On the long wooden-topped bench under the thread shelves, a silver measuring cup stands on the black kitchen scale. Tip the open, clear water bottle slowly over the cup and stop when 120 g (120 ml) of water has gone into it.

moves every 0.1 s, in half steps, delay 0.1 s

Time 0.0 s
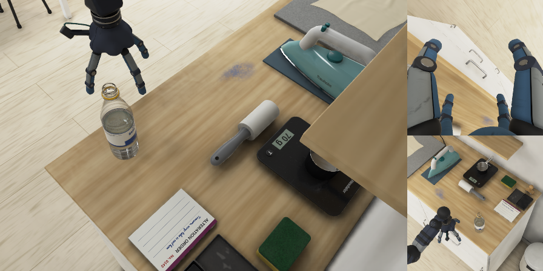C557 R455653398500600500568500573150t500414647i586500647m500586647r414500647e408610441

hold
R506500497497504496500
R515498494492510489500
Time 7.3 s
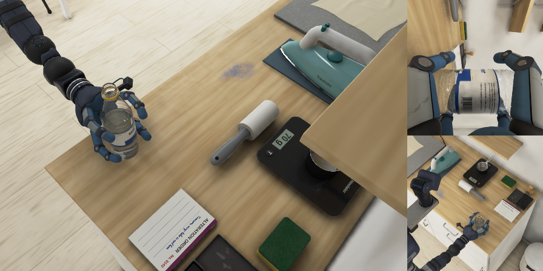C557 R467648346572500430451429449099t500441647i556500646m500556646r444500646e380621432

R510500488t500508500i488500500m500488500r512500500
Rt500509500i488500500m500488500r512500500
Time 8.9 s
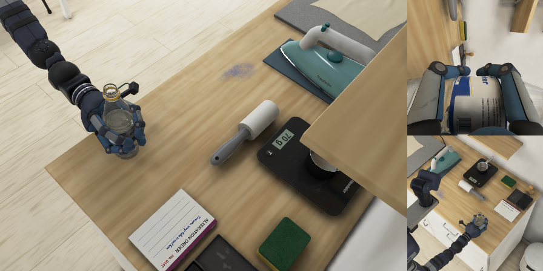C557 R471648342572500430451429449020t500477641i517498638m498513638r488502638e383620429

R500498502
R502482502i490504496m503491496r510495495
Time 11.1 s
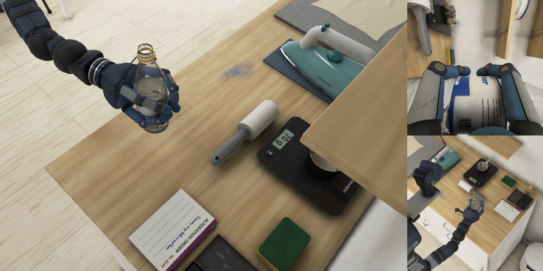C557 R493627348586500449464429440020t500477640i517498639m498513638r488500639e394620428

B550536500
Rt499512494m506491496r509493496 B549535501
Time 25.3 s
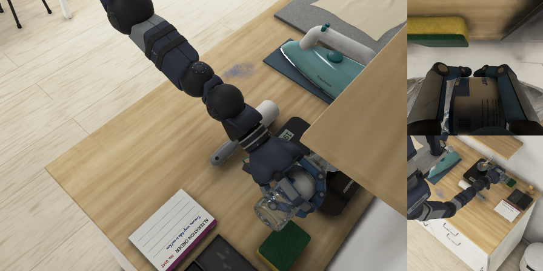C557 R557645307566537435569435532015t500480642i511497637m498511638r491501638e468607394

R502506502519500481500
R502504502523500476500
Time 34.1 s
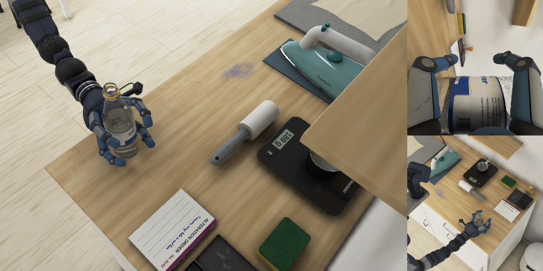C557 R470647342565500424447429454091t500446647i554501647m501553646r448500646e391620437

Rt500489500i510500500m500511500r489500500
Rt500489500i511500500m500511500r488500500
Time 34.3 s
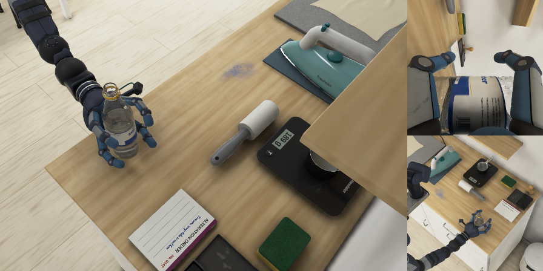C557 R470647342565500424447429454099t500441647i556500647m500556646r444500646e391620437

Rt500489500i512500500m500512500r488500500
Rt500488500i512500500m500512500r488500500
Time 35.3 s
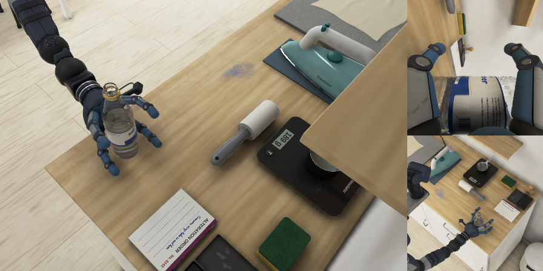C557 R470647342565500424447429454140t500422647i578500647m500578647r422500646e391620437

R476500528
R458498547
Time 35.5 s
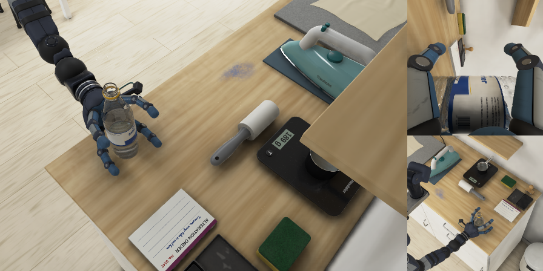C557 R470647343565500424447429454140t500422647i578500647m500578647r422500646e390620438

R448490558
R447478563
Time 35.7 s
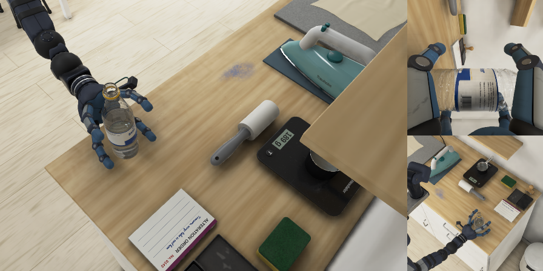C557 R465647347565500424447429454140t500422647i578500647m500578647r422500646e386621443

R448466560
R453460553
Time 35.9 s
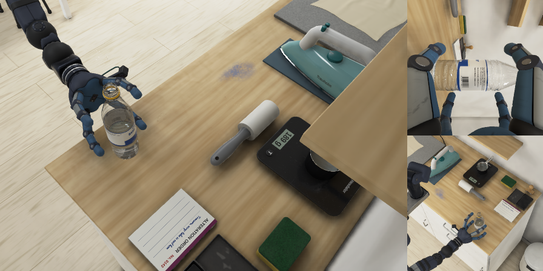C557 R459645354565500424447429454140t500422647i578500647m500578647r422500646e381620451

R460462544
R471468535
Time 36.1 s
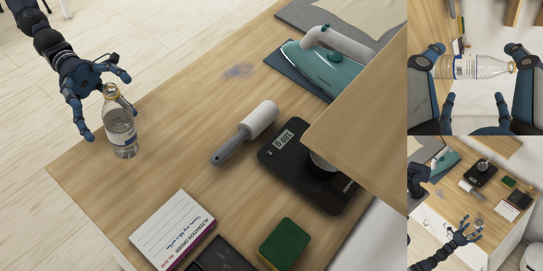C557 R455642359565500424447429454140t500422647i578500647m500578647r422500646e376618459

R478478526
R486486514
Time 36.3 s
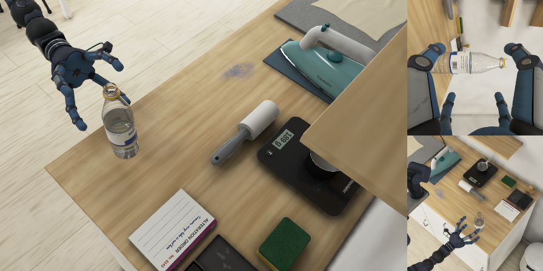C557 R451637365565500424447429454140t500422647i578500647m500578647r422500646e373616464

R495494505
hold
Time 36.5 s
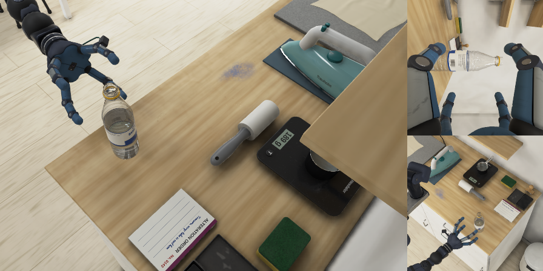C557 R449635366565500424447429454140t500422647i578500647m500578647r422500646e373616467

hold
hold
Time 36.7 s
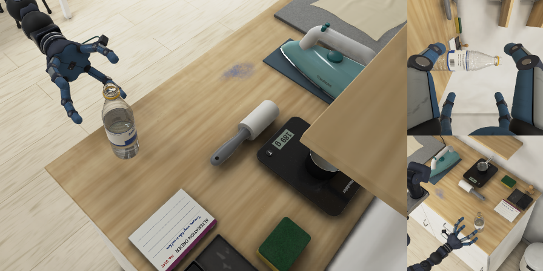C557 R449635367565500424447429454140t500422647i578500647m500578647r422500646e373615467

hold
hold
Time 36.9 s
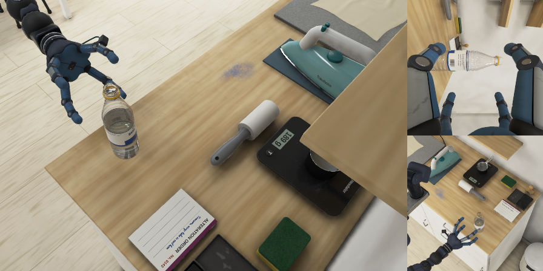C557 R449635367565500424447429454140t500422647i578500647m500578647r422500646e373616467

hold
hold
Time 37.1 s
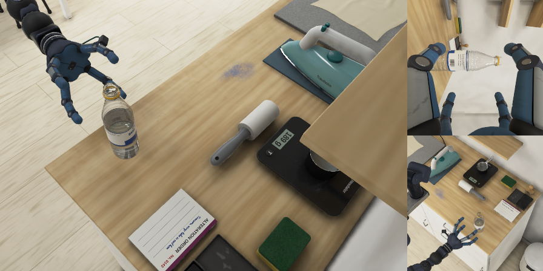C557 R449635366565500424447429454140t500422647i578500647m500578647r422500646e373616467

hold
hold
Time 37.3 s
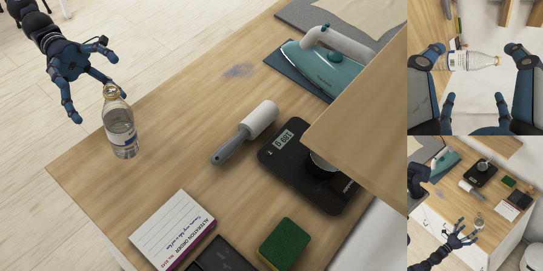C557 R449635366565500424447429454140t500422647i578500647m500578647r422500646e373616467

hold
hold
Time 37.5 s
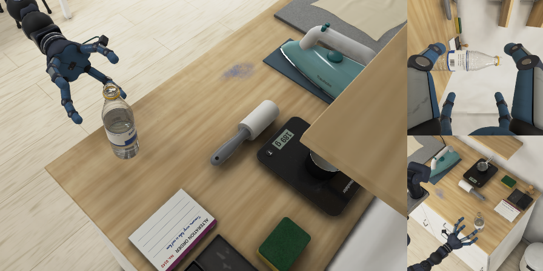C557 R449635366565500424447429454140t500422647i578500647m500578647r422500646e373616467

hold
hold
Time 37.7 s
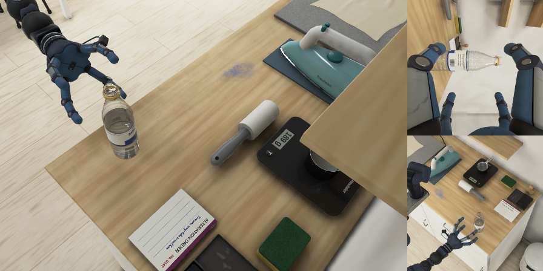C557 R449635366565500424447429454140t500422647i578500647m500578647r422500646e373616467

hold
hold
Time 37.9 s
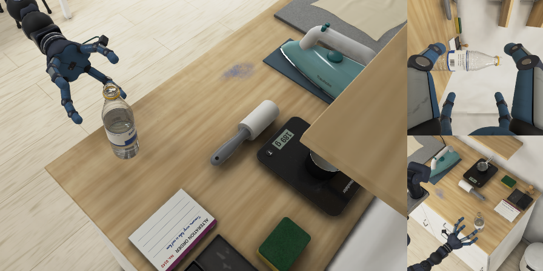C557 R449635366565500424447429454140t500422647i578500647m500578647r422500646e373616467

done
